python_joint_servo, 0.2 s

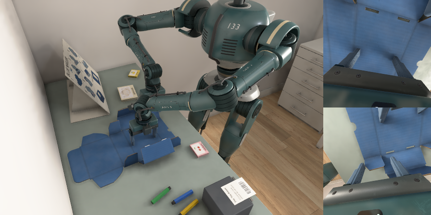R joints 83 38 -111 116 68 -68 5, 382 -126 58, 10 3 -99, 98 -20 10, 74. L joints 75 2 -104 60 88 -66 -42, 495 -38 16, -2 -10 -99, -98 21 0, 94. Torso joints 454. Base. Camera 886 565 770, -49 -60 -63, -77 64 0
right.servo_j([1.450, 0.666, -1.934, 2.021, 1.179, -1.186, 0.088])
right.gripper.move(0.074)
left.servo_j([1.314, 0.032, -1.822, 1.051, 1.544, -1.146, -0.739])
left.gripper.move(0.094)
torso.move(0.454)
base.move(0.000, 0.000, 0.000)

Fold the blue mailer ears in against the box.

right.servo_j([1.467, 0.667, -1.918, 1.996, 1.215, -1.193, 0.051])
right.gripper.move(0.073)
left.servo_j([1.290, 0.022, -1.829, 1.021, 1.539, -1.124, -0.755])
torso.move(0.453)
